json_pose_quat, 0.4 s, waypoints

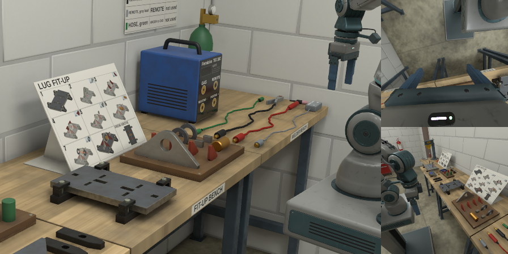R 257 -238 1146, 0 0 -100, 0 100 0, 110. Base. Camera -448 1505 1524, 55 -78 -29, -80 -59 6
{"arm": {"position": [0.257, -0.238, 1.146], "rotation": [0.000, 0.000, 1.000, 0.000], "gripper": 0.110}, "base": [0.000, 0.000, 0.000]}

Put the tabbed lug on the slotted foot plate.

{"base": [0.012, 0.000, 0.000]}
